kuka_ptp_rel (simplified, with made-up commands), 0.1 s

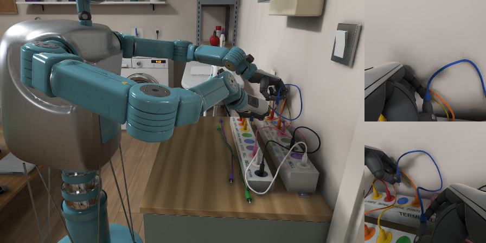R joints 87 30 -85 95 -134 44 -83, 616 3 117, 6 65 -76, 100 -8 1, 2, tips 17 34 106, 18 57 108, 7 45 63. L joints 92 30 -84 78 45 -48 102, 723 100 145, 30 -58 -76, -90 -43 -3, 2, tips 17 -34 106, 18 -57 108, 6 -45 63. Torso joints 245. Base. Camera 445 -842 436, -7 93 -37, 100 7 0

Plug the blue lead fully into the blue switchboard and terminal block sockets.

R: PTP_REL {A1 -1.78, A2 0.08, A3 -0.05, A4 -0.62, A5 -1.74, A6 -1.99, A7 0.52}
R: GRIP(0.0)
L: PTP_REL {A1 -1.42, A2 -0.13, A3 -0.06, A4 -0.70, A5 -1.09, A6 1.66, A7 1.11}
L: GRIP(0.0)
L: SET_thumb({thumb_x -1.0, thumb_y 3.0, thumb_z 2.0})
L: SET_index({index_x -0.2, index_y -1.8, index_z 0.4})
